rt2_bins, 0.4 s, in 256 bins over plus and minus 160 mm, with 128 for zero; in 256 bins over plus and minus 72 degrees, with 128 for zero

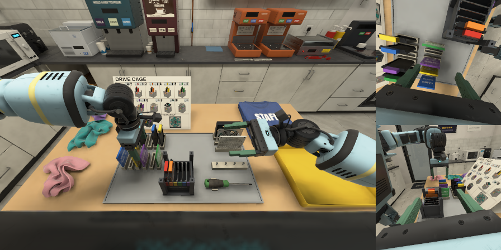R 380 -139 245, 2 99 -17, 99 1 17, 88. L 399 180 178, 0 1 -100, -100 1 0, 86. Base. Head 0 46. Camera 115 0 588, 69 0 -72, 0 -100 0

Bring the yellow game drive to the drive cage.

0 128 128 128 128 128 128 52 145 164 103 128 129 128 56 128 128 128 128 128
